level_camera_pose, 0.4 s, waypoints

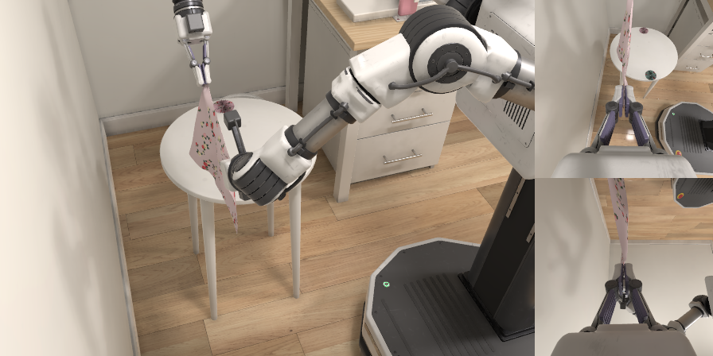R -135 670 996, 21 71 -67, 95 3 32, 1. L -67 722 777, -27 60 75, 94 -1 34, 2. Camera 1662, 0 70 72, 100 0 0
R466667499521571433595503532001 L483681444473560575594499534002

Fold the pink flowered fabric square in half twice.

R460670512516577438595504530002 L474691459472546584595500531005
